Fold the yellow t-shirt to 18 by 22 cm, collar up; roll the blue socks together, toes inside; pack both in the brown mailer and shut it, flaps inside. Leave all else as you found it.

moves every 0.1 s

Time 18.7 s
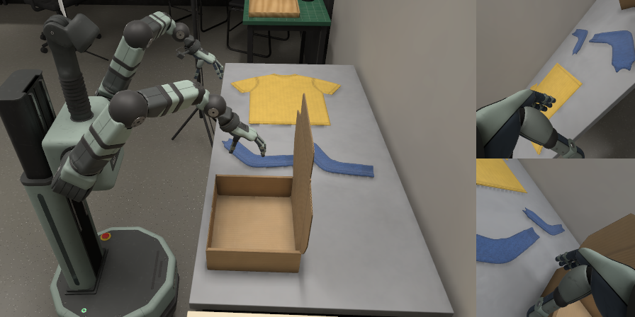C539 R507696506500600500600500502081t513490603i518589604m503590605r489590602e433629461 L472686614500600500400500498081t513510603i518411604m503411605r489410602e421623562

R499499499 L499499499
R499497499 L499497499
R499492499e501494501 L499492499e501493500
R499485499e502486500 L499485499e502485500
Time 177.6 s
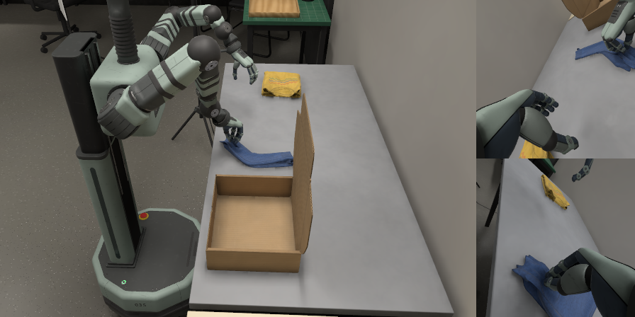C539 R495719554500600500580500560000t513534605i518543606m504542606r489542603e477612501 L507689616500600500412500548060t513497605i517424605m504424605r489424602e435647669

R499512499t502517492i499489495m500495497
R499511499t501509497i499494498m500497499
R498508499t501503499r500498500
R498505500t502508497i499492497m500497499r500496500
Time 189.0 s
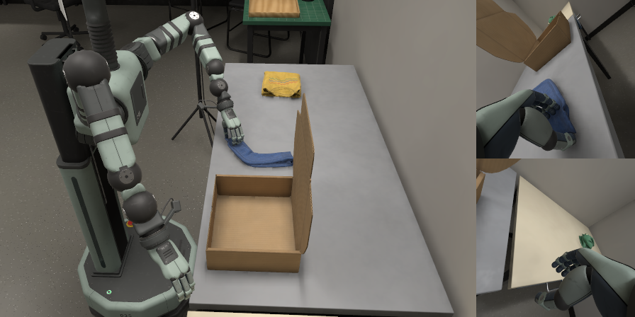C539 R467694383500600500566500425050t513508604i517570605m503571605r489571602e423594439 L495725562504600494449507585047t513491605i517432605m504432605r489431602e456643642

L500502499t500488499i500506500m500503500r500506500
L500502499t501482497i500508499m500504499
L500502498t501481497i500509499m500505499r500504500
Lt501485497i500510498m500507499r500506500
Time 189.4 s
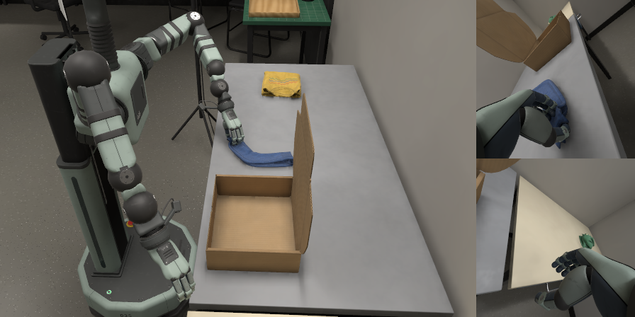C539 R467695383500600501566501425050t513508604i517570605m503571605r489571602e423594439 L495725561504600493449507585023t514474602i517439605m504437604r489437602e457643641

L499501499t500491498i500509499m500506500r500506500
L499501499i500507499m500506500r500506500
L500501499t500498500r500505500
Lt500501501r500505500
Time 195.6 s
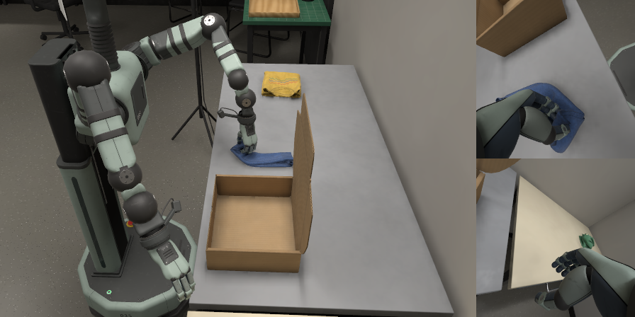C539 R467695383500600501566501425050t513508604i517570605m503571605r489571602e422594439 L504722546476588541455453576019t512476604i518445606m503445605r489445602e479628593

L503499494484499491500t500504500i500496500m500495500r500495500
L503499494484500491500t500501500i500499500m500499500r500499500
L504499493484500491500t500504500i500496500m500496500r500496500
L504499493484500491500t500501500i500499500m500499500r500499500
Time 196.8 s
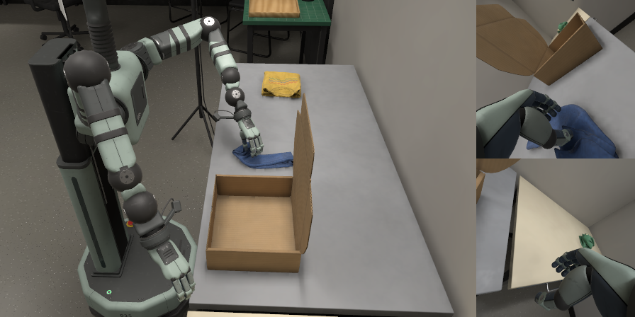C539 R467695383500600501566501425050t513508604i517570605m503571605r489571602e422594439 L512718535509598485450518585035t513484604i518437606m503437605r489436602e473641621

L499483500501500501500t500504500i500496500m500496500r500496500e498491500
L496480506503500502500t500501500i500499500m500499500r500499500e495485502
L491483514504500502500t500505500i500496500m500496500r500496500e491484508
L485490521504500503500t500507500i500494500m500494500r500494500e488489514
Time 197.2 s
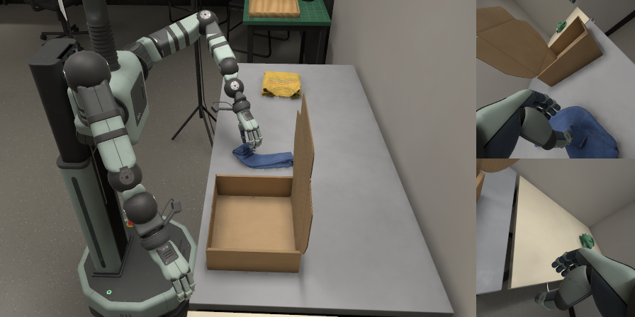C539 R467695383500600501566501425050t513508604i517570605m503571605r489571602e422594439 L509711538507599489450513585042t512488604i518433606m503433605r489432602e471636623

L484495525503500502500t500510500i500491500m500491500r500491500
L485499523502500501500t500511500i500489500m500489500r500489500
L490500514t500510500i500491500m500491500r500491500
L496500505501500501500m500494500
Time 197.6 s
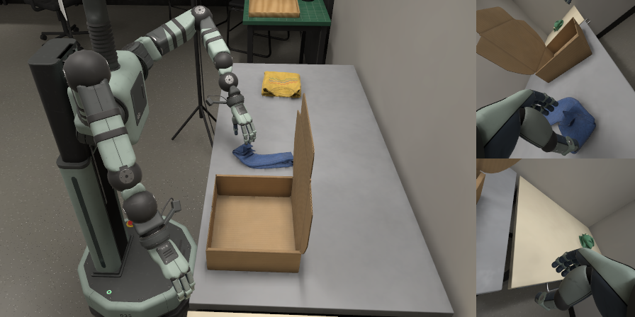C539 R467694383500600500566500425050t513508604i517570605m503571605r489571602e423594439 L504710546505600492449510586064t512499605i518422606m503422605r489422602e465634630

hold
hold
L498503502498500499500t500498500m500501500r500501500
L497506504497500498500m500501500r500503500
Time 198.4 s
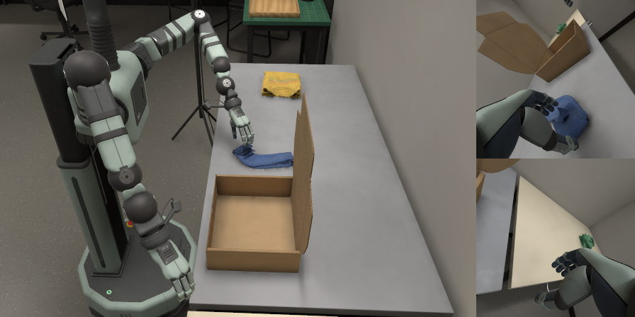C539 R467695383500600501566501425050t513508604i517570605m503571605r489571602e423594439 L503715547509599485449517585061t512497605i518422606m503424605r489423602e463639634

L498510502498500499500
L499513500t500497500i500503500m500503500r500503500
L500514499i500503500
L500514499t500498500i500503500m500503500r500503500
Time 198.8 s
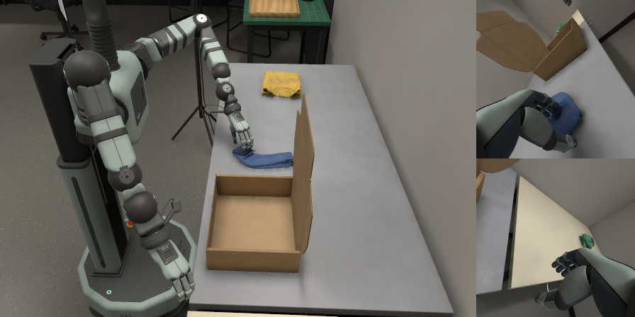C539 R467695383500600500566501425050t513508604i517570605m503571605r489571602e423594439 L503720547509598484450518584055t513494605i518426606m503427605r489427602e464643634

L500513499502500501500t500497500i500503500
R499499501 L500511499504500502500i500503500m500503500r500503500
L500506499t500497500i500503500
L500501499t500497500i500504500m500503500r500503500
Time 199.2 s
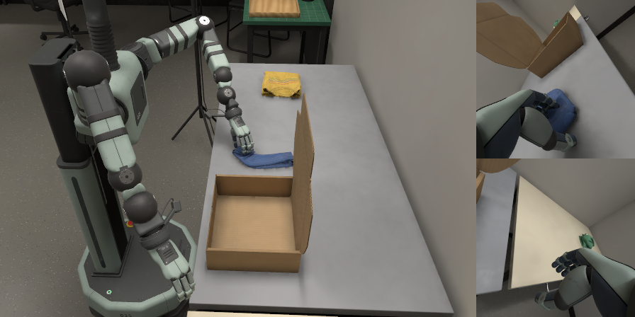C539 R467695383500600500566500425050t513508604i517570605m503571605r489571602e423594439 L503724546507599488449514585050t512493605i518430606m503430605r489430602e467644631

L500501499
Li500504500m500503500r500503500
L500501499t500496500
L500501499499500499500i500504500m500503500r500503500
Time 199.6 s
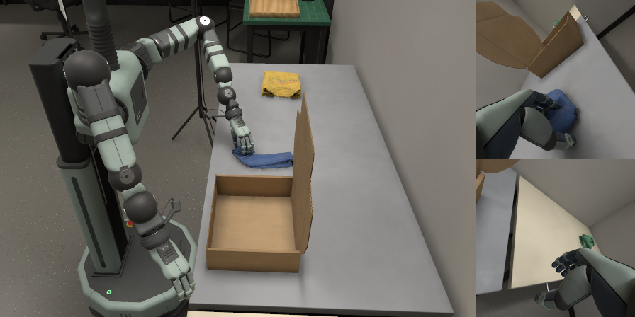C539 R467695383500600500566500425050t513508604i517570605m503571605r489571602e423594439 L504724546507599488449514585046t512492605i518433606m503433605r489433602e467644630

L500501499
L500501500t500496500i500503500m500503500r500504500
L500501499499500500500t500496500
L501501499t500496500i500503500m500503500r500503500
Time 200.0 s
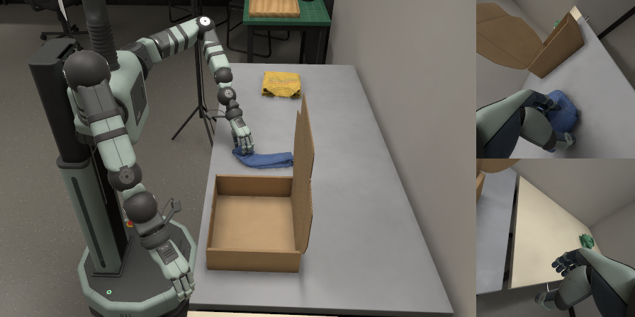C539 R467695383500600500566501425050t513508604i517570605m503571605r489571602e423594439 L504724545508599487449515585041t512490605i518436606m503436605r489437602e468644630

L501501499t500495500
L500501499500500500500t500495500i500503500m500503500r500503500
L500500499502500501500t500495500
L501499499504500502500t500494500i500504500m500504500r500503500
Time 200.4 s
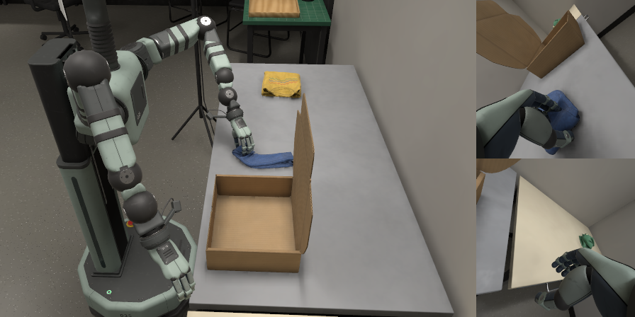C539 R467695383500600500566501425050t513508604i517570605m503571605r489571602e423594439 L505725545507599489449512585034t512486605i518439606m503439605r489439602e468643629

L501499498504500503500t500494500m500503500
L500498498505500503500t500494500i500503500m500503500r500503500e506496490
L500498498506500503500t500497499i500503499r500503500
L501498498507500504500t501491498i500508498m500503499r500506500
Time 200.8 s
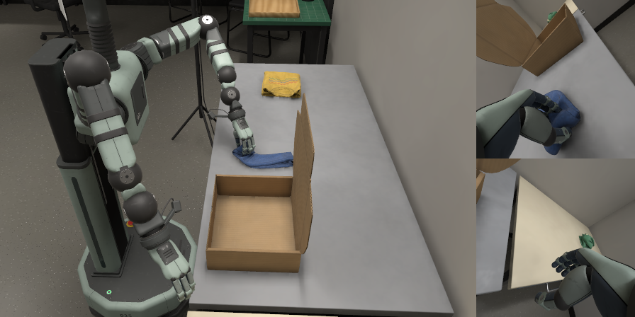C539 R467695383500600500566500425050t513508604i517570605m503571605r489571602e423594439 L505724544503600496449505586026t512480605i518442606m503442605r489442602e471641624

L501498498508500505500t501486496i500511497m500505498r500508500
L501498498509500505500t501484495i500511497m500505498
L501498498510500506500t501488497m500504499
L501498498512500507500m500503500r500502500
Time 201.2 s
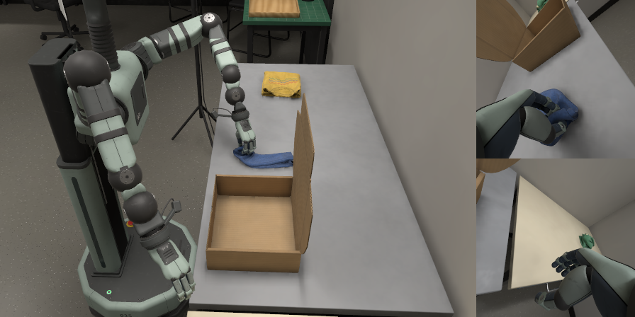C539 R467695383500600500566501425050t513508604i517570605m503571605r489571602e423594439 L506723543494599510449489585006t513468601i518452603m503447603r489450602e475635615

L501498498513500508500i499505499m500503500r500502500
L501498497512500507500t501494498m500503500r500503500
L501498497512500507500t501495499
L501499498512501507500t501496499i500504499r500502500
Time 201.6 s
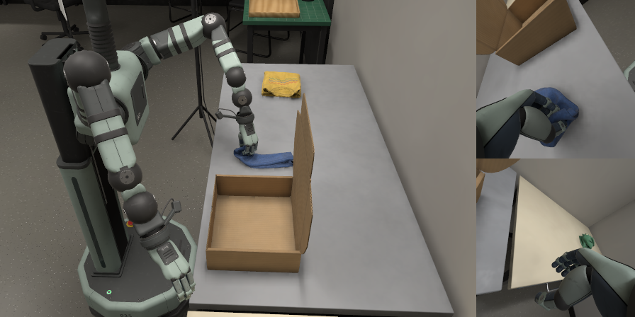C539 R467695383500600501566501425050t513508604i517570605m503571605r489571602e423594439 L506723542483594528451467581005t513468602i517452604m503450604r489452603e478631601

L501499499511501506500t500499500i500502500m500501500r500500499
L501499499511500506500t500503501i500498501m500498501r500496500
L502499499511500506500t500505502i500495501m500497501r500494500
L501499498511500507500t500505502i500495501m500497501r500494500
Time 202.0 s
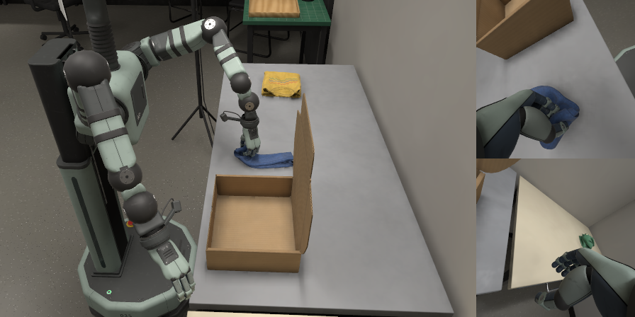C539 R467695383500600500566501425050t513508604i517570605m503571605r489571602e423594439 L506722542473585546456447573011t513472604i517449605m503448605r489449602e479629588

L501499498511500507500
L502499497511500506500
L502499498511500506500
L501499498510500506500i500499500m500499500
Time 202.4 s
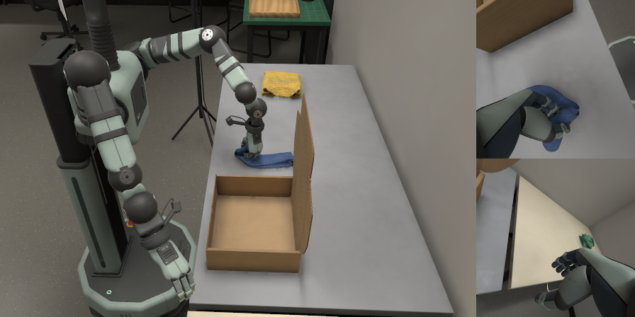C539 R467695383500600500566501425050t513508604i517570605m503571605r489571602e423594439 L507722541465573559462432563015t513475605i517447605m503447605r489446602e479631573

L501499498510500506500
L501499498510500506500
L500499498506501504500
L499499500502501501500
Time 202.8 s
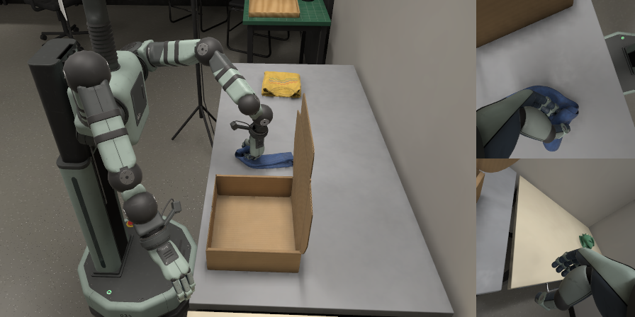C539 R467695383500600501566501425050t513508604i517570605m503571605r489571602e423594440 L507721539460564566468423555016t513475605i517446605m503447605r489446602e477636559

hold
L499500502m500499501
hold
hold
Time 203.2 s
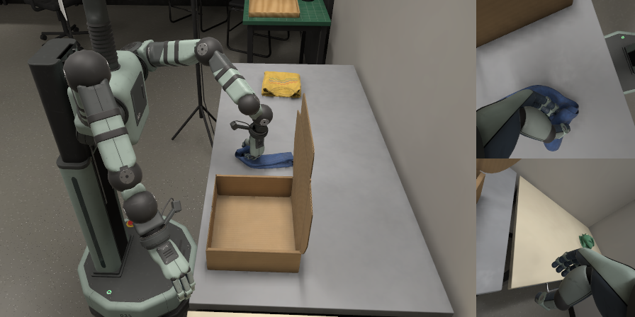C539 R467695383500600500566500425050t513508604i517570605m503571605r489571602e422594440 L507721540461563566468423555016t513475605i517446605m503446606r489446602e477636559

Lm500499500
L500499500498500499500t500502500i500498500m500498500r500498500
L501497498494499496500m500497500
L503495496490499494500m500497500
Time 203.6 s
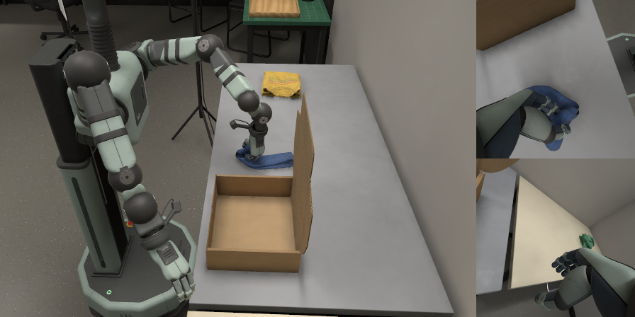C539 R467695383500600501566501425050t513508604i517570605m503571605r489571602e423594440 L508721539463569562464427559019t513476605i517445605m503445605r489445602e477634562

L503495495487500492500t500502500i500498500m500497500r500498500
L502496495486500491500
L501497495486500491500t500503500i500497500m500498500r500497500
L501498496485500492500i500498500m500499500r500498500e504500537
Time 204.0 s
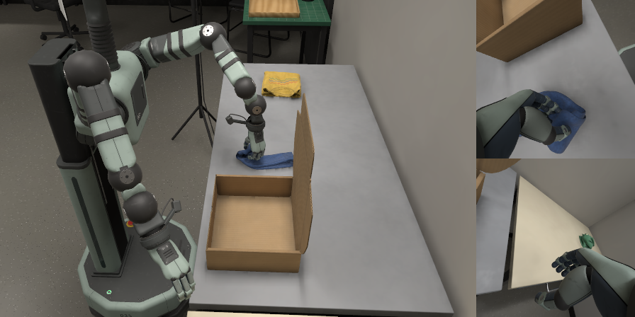C539 R467695383500600501566501425050t513508604i517570605m503571605r489571602e422594440 L510720536471582549457443570023t513478605i517443605m503442605r489443602e479630577

L501497498485500491500m500499500r500498500e503503539
L501497499485499491500t500502500i500499500m500499500
L500498499484499491500
L499498499484500491500i500499500m500499500r500499500
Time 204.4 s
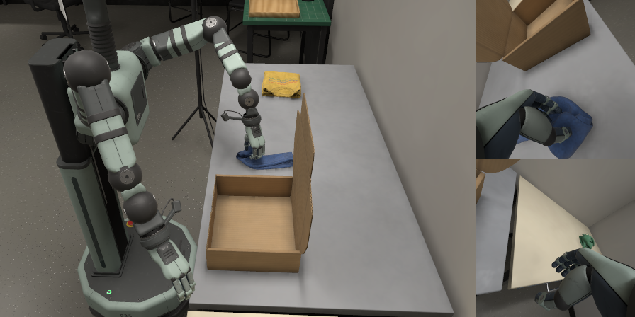C539 R467695383500600501566501425050t513508604i517570605m503571605r489571602e423594439 L511719534485595526450470582027t512480605i517441605m503441605r489441602e480631594

L500498499484500491500i500499500
L500497499485500491500t500502500i500498500m500498500r500498500
L500498499487500492500
L499498500488500493500
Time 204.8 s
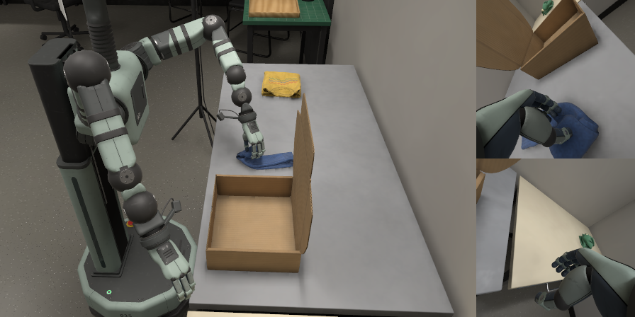C539 R467695383500600501566501425050t513508604i517570605m503571605r489571602e422594439 L512718532497600505449495586030t512482605i517439605m503439605r489439602e478635607

L499498500489500493500t500502500i500498500m500498500r500498500
L500499500489500493500
L500499500489500494500t500502500i500498500m500498500r500498500
L500497500491500495500
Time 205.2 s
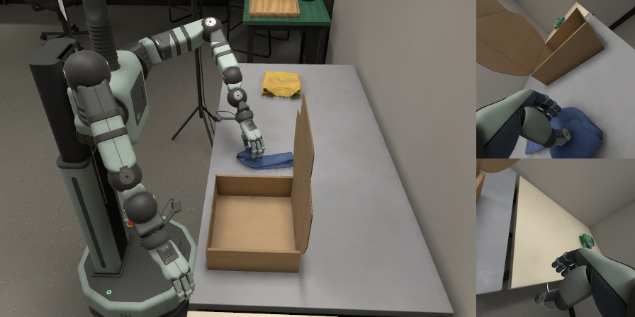C539 R467695383500600501566501425050t513508604i517570605m503571605r489571602e423594439 L513718532507599488449513585034t512484605i517437605m503437606r489437602e475640616

L499494500495500497500t500504500i500497500m500497500r500497500
L499490500t500502500i500499500m500499500r500498500
L499488500499500499500t500505500i500496500m500496500r500496500
L499489501t500501500i500499500m500499500r500499500
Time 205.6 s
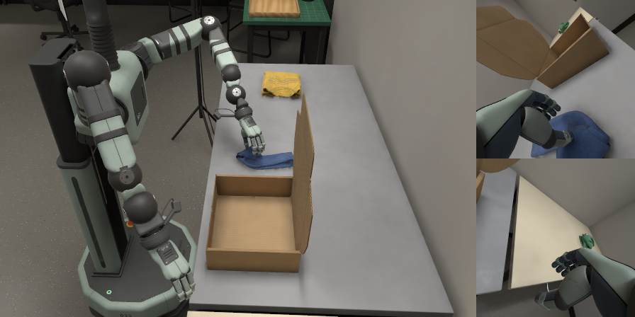C539 R467695383500600501566501425050t513508604i517570605m503571605r489571602e423594439 L513714531509598485449518584040t512487605i518435605m503434606r489434602e474639619

L499490501t500504500i500495500m500496500r500496500
L498490502t501501500i500499500m500499500r500499500
L496493506501500501500t501504500i500495500m500496500r500495500
L495495509t500501500i500499500m500499500r500499500
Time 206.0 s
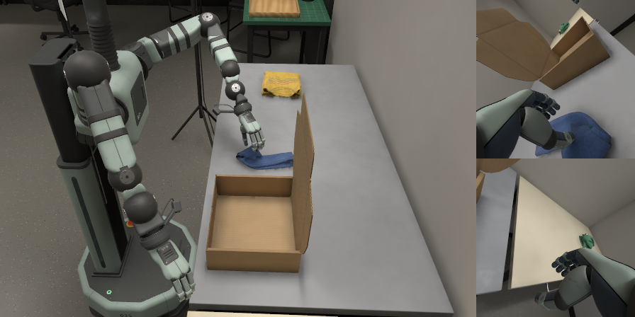C539 R467695383500600501566501425050t513508604i517570605m503571605r489571602e423594439 L512711533509599486449516585046t513490605i518431605m503431606r489431602e473637620

L494496510502500501500t500504500i500496500m500496500r500496500e496499506
L494497509502500501500t500506500i500494500m500494500r500494500
L496498506
hold
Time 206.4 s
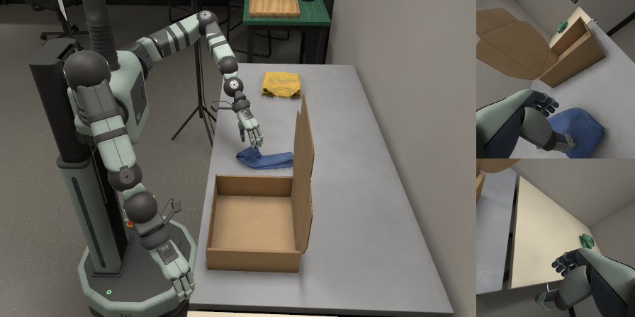C539 R467695383500600501566501425050t513508604i517570605m503571605r489571602e423594439 L510709535508599488449514585056t513495605i518426605m503426606r489426602e471636623

Li500499500
hold
L499502502
L500510506502500501500t500496500i500503500m500502500
L500516510503500502500t500499500i500501500m500501500r500501500
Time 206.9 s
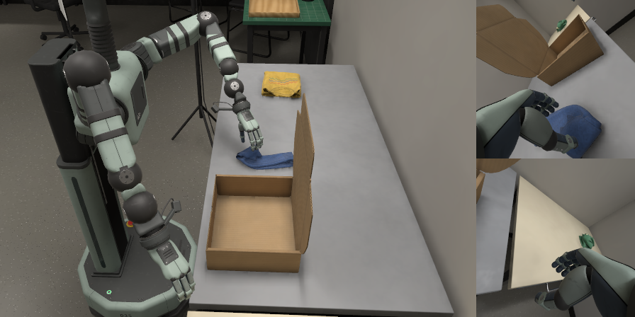C539 R467695383500600500566501425050t513508604i517570605m503571605r489571602e423594439 L510712537507599490449512585056t513495605i518426605m503426606r489424602e471637623

L500518511503500502500t500498500i500502500m500501500
L501517509503500502500t500501500i500499500
L500515505
L499514502501500501500
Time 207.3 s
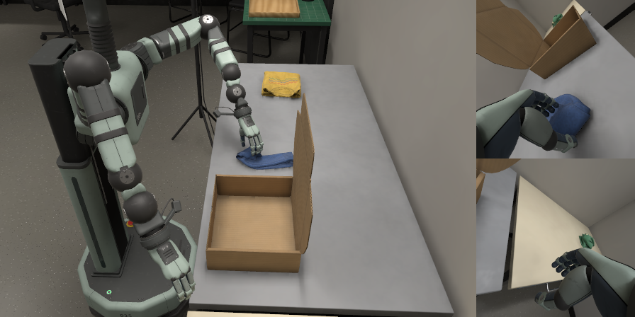C539 R467695383500600501566501425050t513508604i517570605m503571605r489571602e423594439 L511720540504600493449508585056t513495605i518426605m503426606r489425602e472640622

L498513501501500501500
L498510501t500499500i500502500m500502500r500502500
L498506502m500501500r500505500
L498502502499500499500t500502500i500501500r500501500
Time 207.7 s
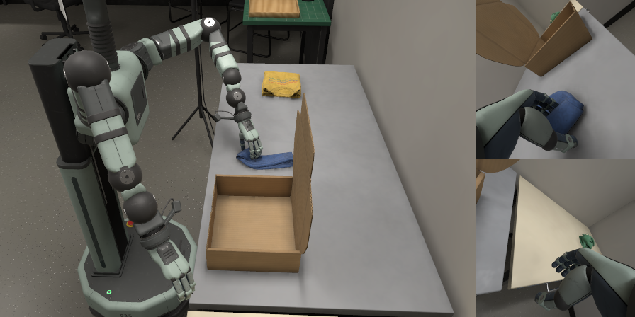C539 R467695383500600501566501425050t513508604i517570605m503571605r489571602e423594439 L510724540503600494449507585055t513494605i518427605m503427606r489427602e473642621

L498500502t500499500i500503500m500502500r500502500
L498500502499500499500t500497500i500505500m500505500r500503500
L497500502499500499500t500497500
L497500502499500499500t500497500i500505500m500505500r500505500
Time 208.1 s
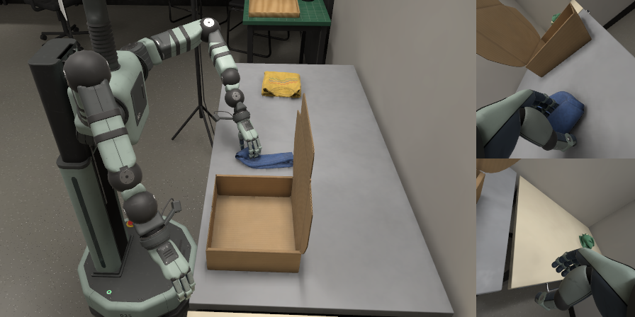C539 R467695383500600501566501425050t513508604i517570605m503571605r489571602e422594439 L510724541505600492449509585048t513493605i518432605m503431606r489431602e472642622

L497499502499500499500t500497500i500503500
L497499502i500504500m500504500r500504500
L497499502499500500500t500497500
L497499502498500499500t500496500i500504500m500504500r500504500
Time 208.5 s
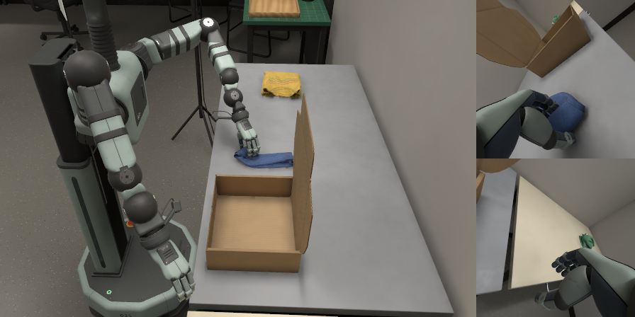C539 R467695383500600501566501425050t513508604i517570605m503571605r489571602e423594439 L509724541505599491449511585041t513490605i517435605m503436606r489435602e472643624

L497500502
L497500502499500499500t500496500i500505500m500505500r500505500
L497499502498500499500t500495500
L497499502497500499500t500495500i500505500m500505500r500505500
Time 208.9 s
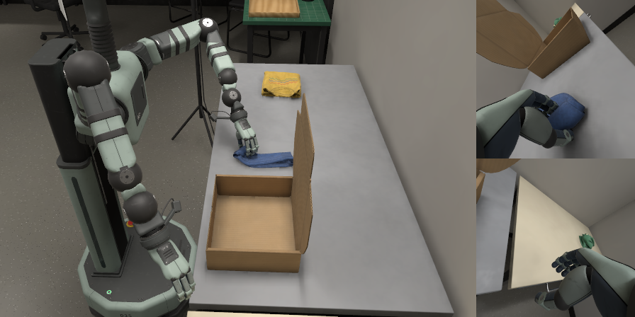C539 R467695383500600501566501425050t513508604i517570605m503571605r489571602e423594439 L508724542507599488449514585032t513485605i517440605m503440606r489440602e471644626

L497500502498500499500t500494500
L496500502498500498500t500494500i500505500m500505500r500505500
L496499502497500498500t500494500
L497499502t500495499i500503499m500502499r500504500
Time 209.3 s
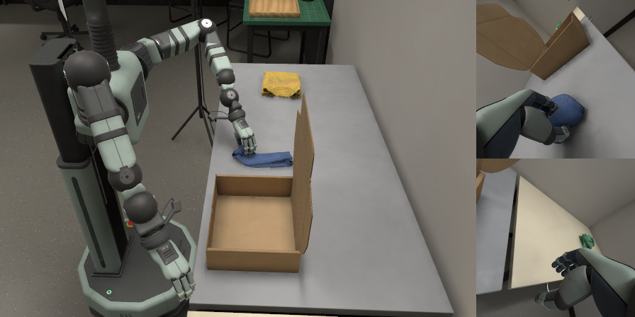C539 R467695383500600501566501425050t513508604i517570605m503571605r489571602e423594439 L507724542509598485449518584021t513478605i517445606m503445606r489445602e469645628

Lt500489497i500506498m500504498r500506500
Lt501485495i500509497m500505498r500506500
Lt501488496i500507498
Lt501493498i500504499
Lt501497499i500503500m500501500
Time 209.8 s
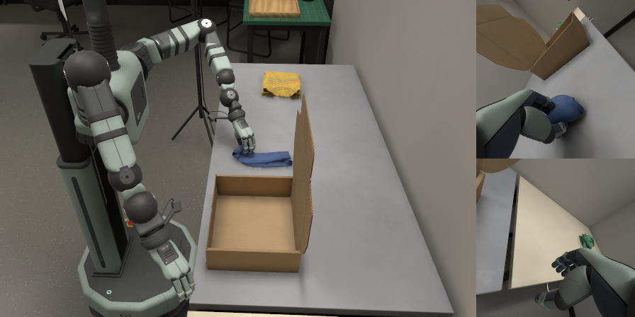C539 R467695383500600501566501425050t513508604i517570605m503571605r489571602e423594439 L507724542509598485449518584008t513470602i518449604m503449604r489451602e469646629

L499500501499500499500i500502500
L498499501498500499500t500501500i500499500m500498500r500497500
L498499501497500499500t500505502i500496501m500496501r500494500
L499498501497501498500t500510502i500492501m500492501r500491500
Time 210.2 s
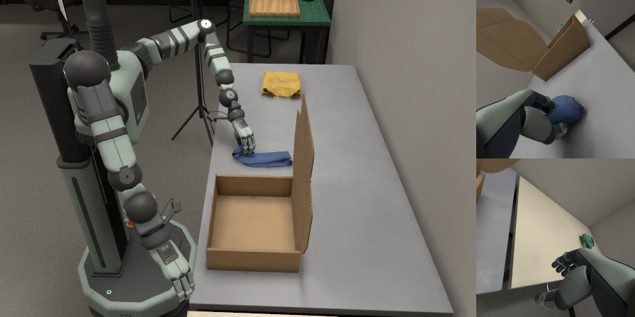C539 R467695383500600501566501425050t513508604i517570605m503571605r489571602e423594439 L507724542511598482450521584015t513473604i518446605m503446605r489447602e468647630

L499498501497500498500t500507502i500495501m500496501r500494500
L499497500497500498500t500508500i500494500m500495500r500493500
L499497500497500498500t500501500i500499500m500499500r500498500
L499497500497500498500t500503500i500497500m500496500r500496500
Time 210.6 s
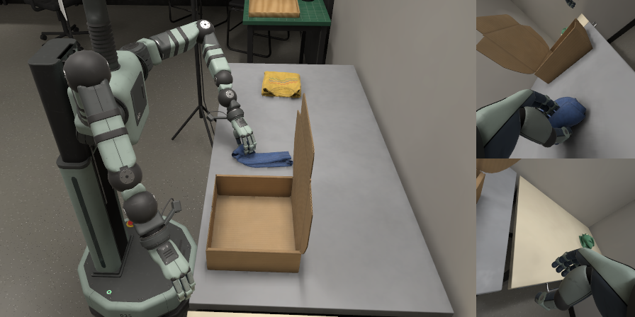C539 R467695383500600501566501425050t513508604i517570605m503571605r489571602e423594439 L507723542513596477451526583027t513481605i518441606m503441605r489441602e467648632

L499497500497500498500t500501500i500499500m500499500r500499500
L500497500497500498500t500504500i500496500m500496500r500496500
L500497499498499499500t500501500i500499500m500499500r500499500
L500498499500497500500t500504500i500496500m500496500r500496500
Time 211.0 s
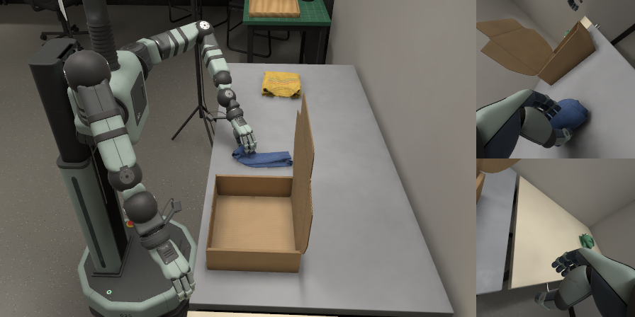C539 R467695383500600500566501425050t513508604i517570605m503571605r489571602e423594439 L507722541515595474450530581032t513483605i518438606m503438605r489438602e466649633

L500498498502496501500t500502500i500499500m500499500r500499500
L500498498504496502500t500505500i500496500m500496500r500495500e504497495
L501498497504496503500t500501500i500499500m500499500r500499500
L501499498503495503500t500504500i500496500m500496500r500496500
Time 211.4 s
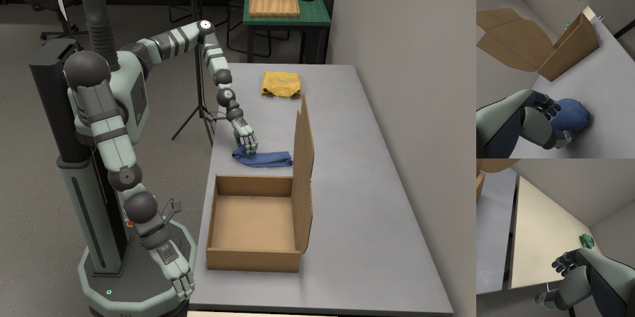C539 R467695383500600501566501425050t513508604i517570605m503571605r489571602e422594440 L507721541514597479445525580039t513486605i518435606m503435605r489434602e468648631

L501499498503495502500t500501500i500499500m500499500r500499500
L500499498503496502500t500504500i500495500m500496500r501496500
L500498498504496502500t500501500i500499500m500499500r501499500
L501498498504495503500t500505500i500496500m500496500r500496500
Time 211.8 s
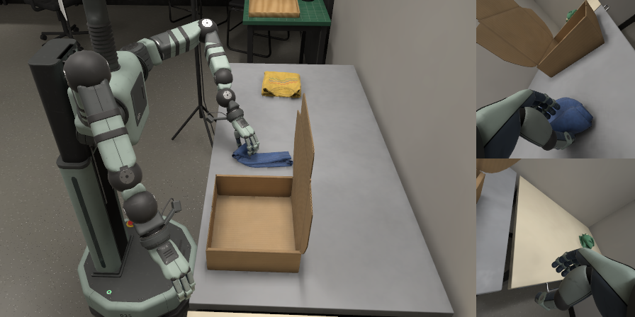C539 R467695383500600500566500425050t513508604i517570605m503571605r489571602e422594440 L508721540512598485439519577045t512489605i518432606m503432605r490432602e470645627

L501499498504496504500t500502500i500499500m500498500r500499500
L501500498506498505500t500505500i500495500m500495500r500495500
L501501498508500507500t500502500i500498500m500498500r500498500
L502501497509500508500t500504500i500495500m500496500r500495500
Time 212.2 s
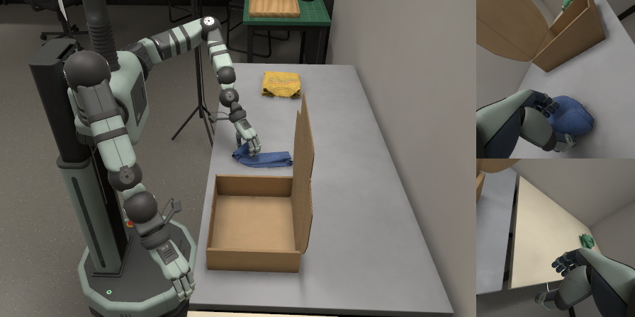C539 R467695383500600500566501425050t513508604i517570605m503571605r489571602e422594440 L508721539503600496435504576052t512493605i518428606m503428605r490428602e473640620

L503501497509500508500i500498500r500498500
L502501498509500507500t500505500i500495500m500495500r500495500
L502501498508500507500t500503500i500498500m500497500r500498500
L502500498507500505500t500505500i500495500m500495500r500495500
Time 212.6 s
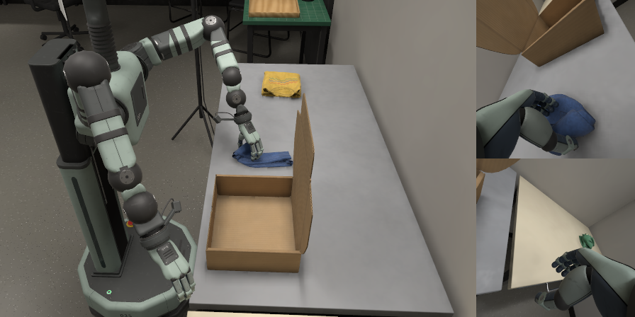C539 R467695383500600501566501425050t513508604i517570605m503571605r489571602e422594440 L509722538491599509435488575061t512497605i518424606m503424605r490424602e477636610

L501499498505500504500i500497500m500497500
L501499498504500504500t500506500i500494500m500495500r500494500
L501499499504501504500t501502500i500498500m500498500r500498500
L502499499505501503500
